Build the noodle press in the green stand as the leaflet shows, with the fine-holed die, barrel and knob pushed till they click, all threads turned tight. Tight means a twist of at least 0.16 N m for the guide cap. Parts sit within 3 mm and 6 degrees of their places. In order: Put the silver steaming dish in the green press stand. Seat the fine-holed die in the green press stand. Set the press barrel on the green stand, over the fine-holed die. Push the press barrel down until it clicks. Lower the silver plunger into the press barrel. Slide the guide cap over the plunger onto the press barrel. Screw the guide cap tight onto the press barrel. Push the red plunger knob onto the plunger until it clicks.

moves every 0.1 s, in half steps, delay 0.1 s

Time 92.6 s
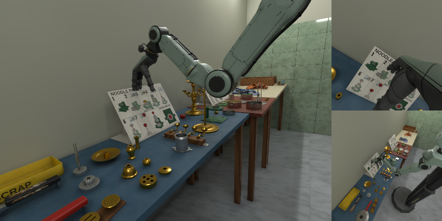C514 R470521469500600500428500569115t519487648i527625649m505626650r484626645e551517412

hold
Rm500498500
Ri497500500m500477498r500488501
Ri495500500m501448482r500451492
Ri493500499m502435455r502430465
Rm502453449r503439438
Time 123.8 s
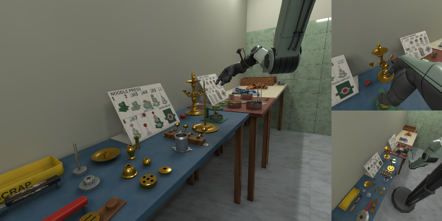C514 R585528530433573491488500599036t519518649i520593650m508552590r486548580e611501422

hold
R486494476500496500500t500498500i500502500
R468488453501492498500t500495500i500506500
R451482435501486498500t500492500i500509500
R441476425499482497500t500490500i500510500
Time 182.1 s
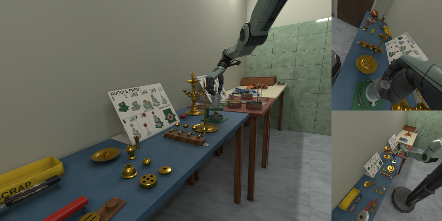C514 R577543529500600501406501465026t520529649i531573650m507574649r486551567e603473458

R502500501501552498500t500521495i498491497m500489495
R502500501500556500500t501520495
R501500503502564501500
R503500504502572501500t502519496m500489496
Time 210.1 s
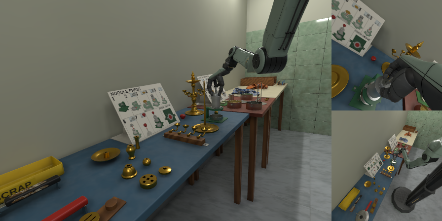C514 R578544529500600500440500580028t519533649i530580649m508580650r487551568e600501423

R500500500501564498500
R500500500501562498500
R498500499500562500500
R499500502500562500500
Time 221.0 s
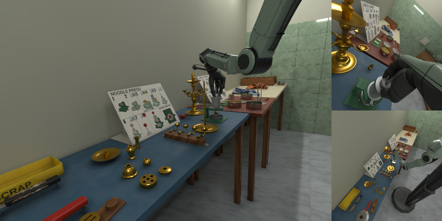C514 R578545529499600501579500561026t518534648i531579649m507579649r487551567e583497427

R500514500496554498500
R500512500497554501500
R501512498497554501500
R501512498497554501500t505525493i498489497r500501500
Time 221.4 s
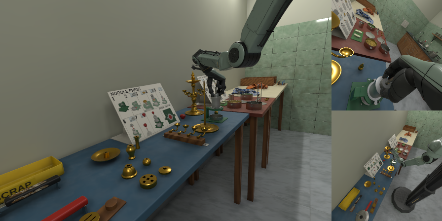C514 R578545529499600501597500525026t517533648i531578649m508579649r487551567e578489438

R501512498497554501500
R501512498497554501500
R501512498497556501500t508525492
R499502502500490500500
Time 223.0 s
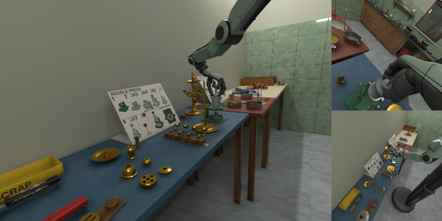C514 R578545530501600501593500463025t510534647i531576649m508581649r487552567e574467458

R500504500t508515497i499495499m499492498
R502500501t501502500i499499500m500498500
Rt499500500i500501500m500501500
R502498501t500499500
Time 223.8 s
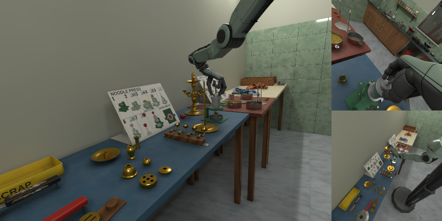C514 R578542530500600501596501471030t510532648i531578649m508583650r487552567e575474452

R499454497500464500500t507494500i500507500m500505500r500498506
R499442497501464498500t507497501m500501500r500499506
R501440498501468498500t505500501i499503501m500498500r500499507
R500448500500476500500r500499506
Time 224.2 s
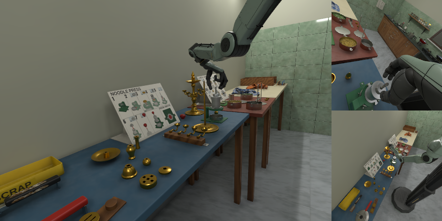C514 R578531530500600501600500497042t517525648i531585649m508588650r487550573e576483444

R500470500500486500500t502500500
Rr500499502
hold
hold
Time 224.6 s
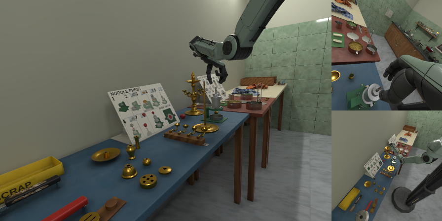C514 R578525530499600501600501507042t519526649i530587650m508587650r487549579e577484443

R501490503500492500500t500499500i500501500m500501500r500500501
R502482505500484500500t500495500i500504500m500505500
R505480507500478500500t500492500i500508500m500508500
R508480511501472498500t500492500i500508500m500508500
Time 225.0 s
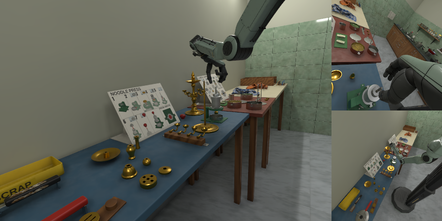C514 R579523531499600501599500515047t519523649i530589650m508590650r487548580e578485442

R509480512501470498500
R507482513500470500500m500502500
R508482514500470500500
R510480515500470500500
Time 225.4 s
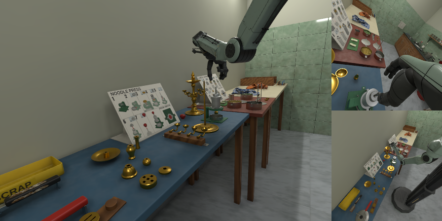C514 R580519534500600501593500537060t519517649i530596650m508596650r487548580e580488440

R509478516500476500500
R509480516500482500500
R507486513500490500500
R503496504
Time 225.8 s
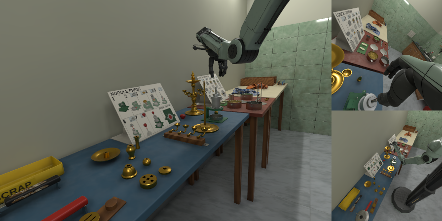C514 R583514537500600500585500552060t519517649i530596650m508596650r487548580e582488440

hold
hold
B501500501
B505500508
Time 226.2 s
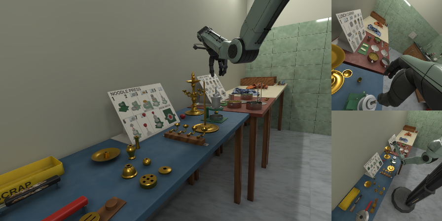C514 R583514537500600500585500552060t519517649i530596650m508596650r487548580e582488440

B513500522
R495502502 B521501536
B527501546
R490502501 B530501550
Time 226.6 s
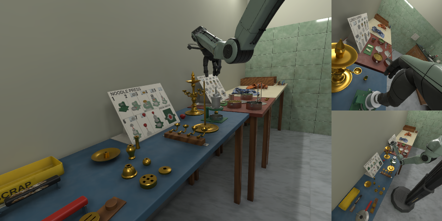C514 R564514538499600500581500559060t519517649i530596650m508596650r487548580e568488442

B530501550
B527501546
B520501535
B512500521
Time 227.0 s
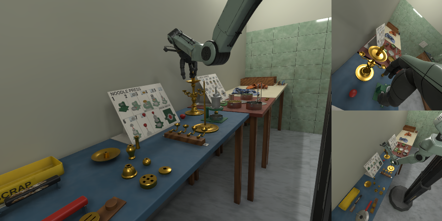C514 R529514538500600500571500570060t519517649i530596650m508596650r487548580e549488443

R505498498
R509498500
hold
hold
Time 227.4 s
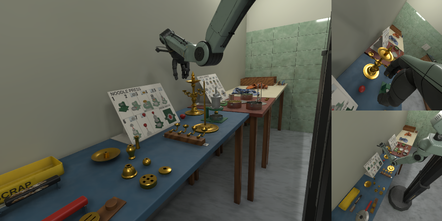C514 R524514537500600500570500572060t519517649i530596650m508596650r487548580e547488443

hold
R498526504500496500500
R503552506500492500500
R508574507500486500500
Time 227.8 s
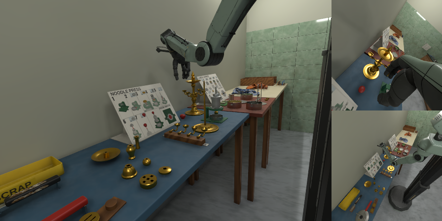C514 R524518537500600500568500573060t519517649i530596650m508596650r487548580e549489441

R506586506499478502500
R504594502499474502500
R503596499500474500500
R505596503502476501500
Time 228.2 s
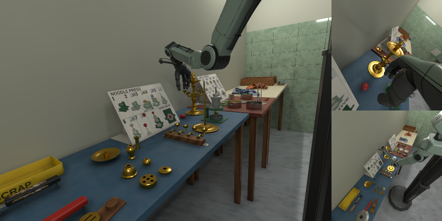C514 R525537538500600499555501583060t519517649i530596650m508596650r487548580e554494436

R507594508502476501500
R508592515502474501500
R508588523503474499500
R507572529503478499500
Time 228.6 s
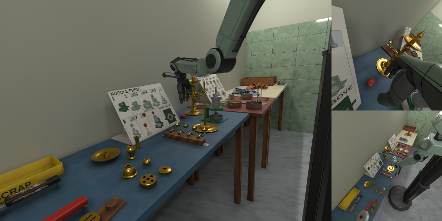C514 R527558541500600498538501592060t519517649i530596650m508596650r487548580e557496435

R504552530504482502500
R504526518504490502500
hold
hold
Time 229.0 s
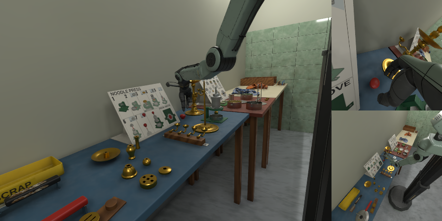C514 R528568545500600499528500596060t519517649i530596650m508596650r487548580e558495438

hold
hold
hold
R496514507t500503500i500496500m500497500
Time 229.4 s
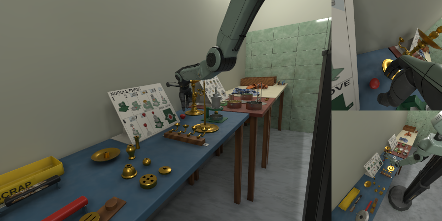C514 R528568545500600500528500596060t519517649i530596650m508596650r487548580e558495437

R493528512t501505500i500498500m500498500r500500499
R491536516t501513499i500494499m500495499r500500497
R490540515t500501500i500499500m500498500r500500499
R489538512r500500501
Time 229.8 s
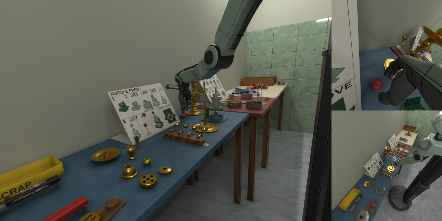C514 R527574548500600500528500596048t520525648i530591650m508592649r487549578e555490444

R491532509
R493524505
R495518502
hold
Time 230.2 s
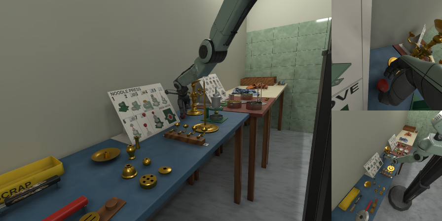C514 R525581550500600500528500596053t519520649i530592650m508592650r487548580e552484450

R498502499
hold
hold
Rt500502500i500497500m500498500
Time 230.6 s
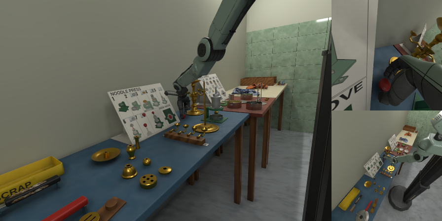C514 R524582550500600500528500596053t519520649i530592650m508592650r487548580e552484450

Rt500505500i500494500m500495500
Ri500494500
Rt500505500i500494500m500495500
Rt500504500i500494500m500495500
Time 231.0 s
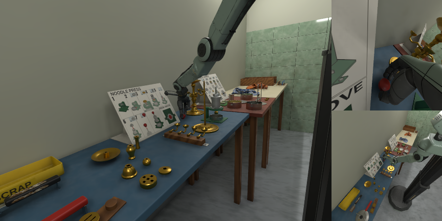C514 R524582550500600500528500596043t519525649i530586650m508587650r487548580e552484450

Rt500504500i500494500m500495500
Rt500504500i500493500m500495500
Rt500499500i500499499m500495500
Rm500495500
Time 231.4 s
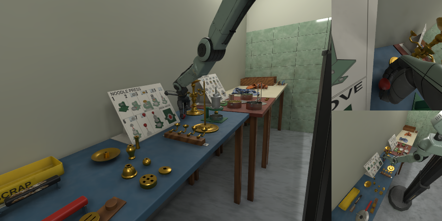C514 R524582550500600500528500596036t519526649i531581651m508581650r487548580e552484450

Rt501505499i500495499m500499500
Rt501512498i500492499m500498499r500500498
Rt501513498r500500496
Rt501513498m500497499
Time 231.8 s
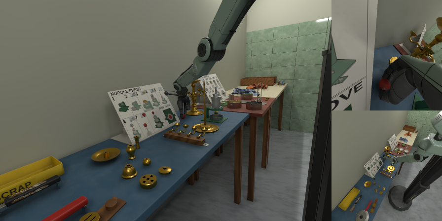C514 R524582550500600500528500596035t519526649i531580650m508580650r487549578e552484450

Ri499493498m500496498r500500496
Rt501513497i498492498r500500497
Rr500500497
Rr500501497
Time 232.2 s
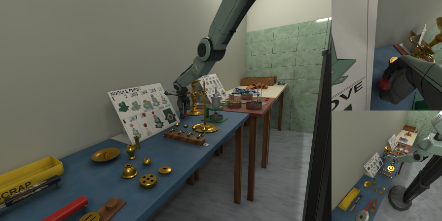C514 R524582550500600500528500596034t519527649i531580650m508580649r487549574e552484450

R500498500
R500488500t502513498r500501497
R501474498
R502466488500504500500r500501497
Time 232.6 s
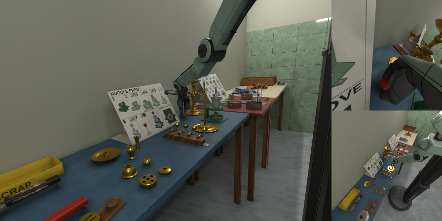C514 R525579550500600500528500596034t519527649i531580650m508580649r487550570e553486448

R503462474500508500500
R504462468503508499500t502515497i499491498m500495499r500501498
R510452469503508499500t502517496i499490497m500495498r500501499
R516440470501510498500
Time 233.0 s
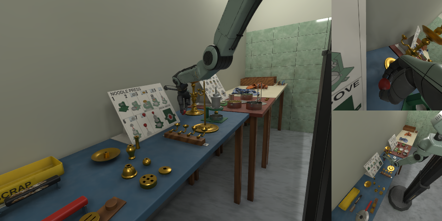C514 R526570544500600502534498594034t519527649i531580650m508580650r487551568e556495437

R521430473501510498500
R530420478t502516497
R541408483500504500500
R551404486
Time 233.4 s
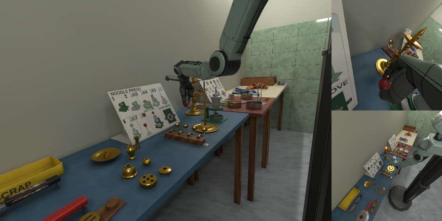C514 R532552538501600503539497592034t519527649i531580650m508580649r487551568e561500429

R558408490498500499500
R567416493496496498500
R578422495496494498500
R589436491497490501500
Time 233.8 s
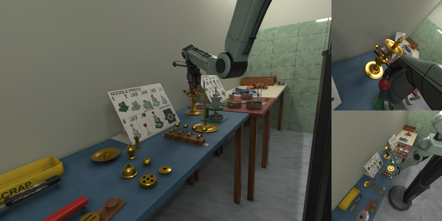C514 R547533536501600502537498593034t519527649i531580650m508580649r487551568e566502427

R595448488497490501500
R603462483498490499500
R603476478496490498500
R588486477
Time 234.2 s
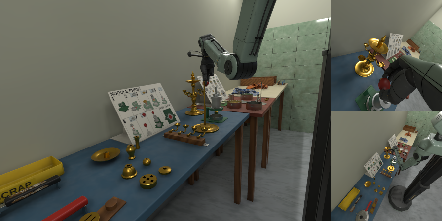C514 R569524532500600500529499596034t519527649i531580650m508580649r487551568e575504424

R567490482498498499500
R538496489
R513498498
hold
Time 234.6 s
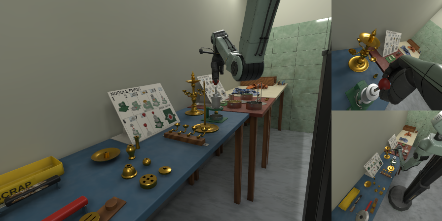C514 R578523529500600500528500596034t519527649i531580650m508580649r487551568e579505422

hold
R500506500
R500512500
R500514500
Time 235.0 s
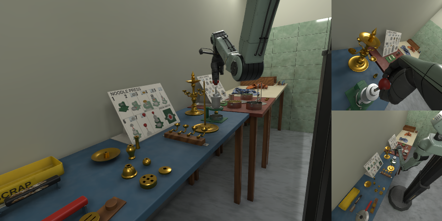C514 R578524529501600500528500596034t519527649i531580650m508580649r487551568e578505422

R500516500
R501516498t503517497i498489498m499495499
R501514498
R500512500
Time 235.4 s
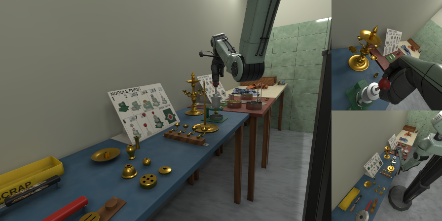C514 R578528529501600500528500596034t519528649i531580650m508580650r487551568e579505421

R498510499
hold
R500502500
hold
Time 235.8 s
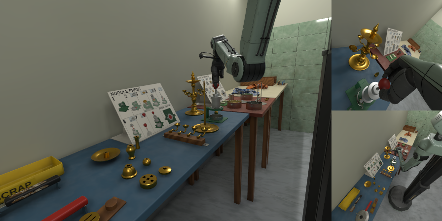C514 R578529529501600500528500596034t520528649i531580651m508580650r487551568e579506420

hold
Rt503522495i498486496m500492498
R500506500t505539486i497477492m500484494r500500502
R500510500t507556473i496468486m499475488r500500501
R501516498t508557472
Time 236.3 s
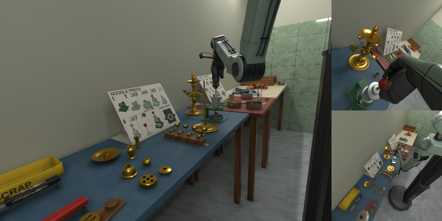C514 R578529529501600500528500596032t520528649i531580650m508579650r487551569e579506420

R500520500t508557472i495467486m499475488r500500499
R498524499
R499530502m499474488
R499534502t508555472i485478491m499473487
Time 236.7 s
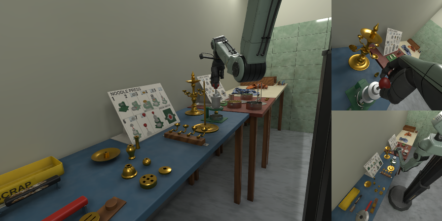C514 R578530529501600501528499596027t518531648i542573648m508580649r487551568e579506419

R499538502
hold
R504536502i491473489
hold
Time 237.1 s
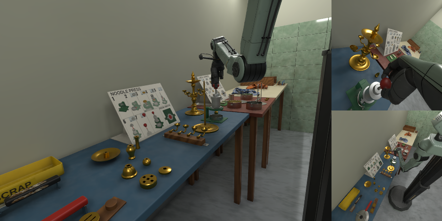C514 R578530529500600501528499596028t515531647i535576650m507582649r487551568e578506419

hold
R502518501t505530491i495486496m500485495
R499504502t500501500i499500500m500499500
R499502502t500499500i499500500m500499500
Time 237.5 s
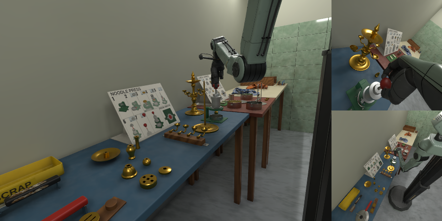C514 R577530529500600501528499596029t514531648i535577650m506582649r487551568e578506419

Ri500501500m501500500
Rt501501500m500501500
R501498498i500501500
R500486500t501497499i500505499m500504499r500500501
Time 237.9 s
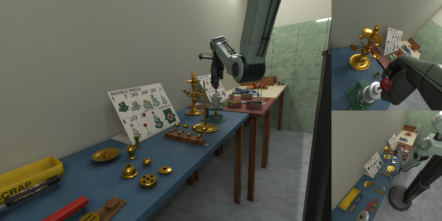C514 R578530529501600500528500596034t514528648i535579650m506584650r487551568e578506420

R499470502t503493500i499511499m501509500r500498505
R499450502t504490500i497515499m502514500r500497508
R500438496t503494501i496509501m502508501r500497508
R501434478t502498501m501502501r500499506
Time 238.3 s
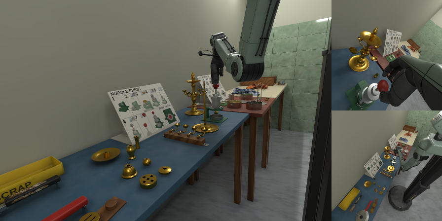C514 R578522529501600500528500596054t518520648i533591649m508595649r487549574e578505423

R500436462m500497500r500500504
R500442445t501501500i500499500m500497500
R501450435m500497500
R502460442m500498500
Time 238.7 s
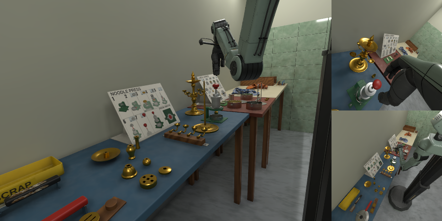C514 R578508520501600501528499596054t519520649i531592650m508593650r487548579e578505421

R502470455
R500486475
hold
hold
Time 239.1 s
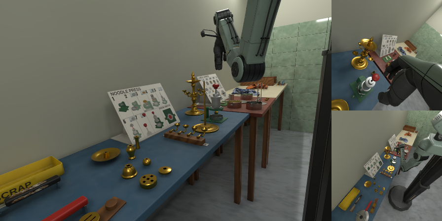C514 R578503511501600500528499596053t519520648i531592650m508592650r487548579e578506420

hold
hold
hold
hold
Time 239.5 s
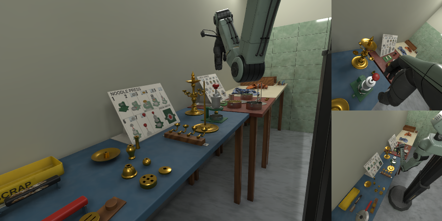C514 R578503512501600500528500596052t519520648i531592650m508592650r487548579e578506420

hold
hold
hold
hold
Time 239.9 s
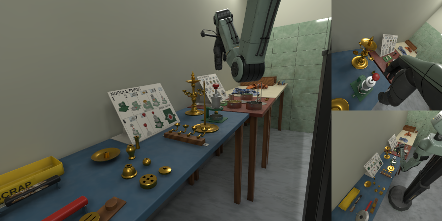C514 R578503512501600500528500596052t519520648i531592650m508592650r487548579e578506420

hold
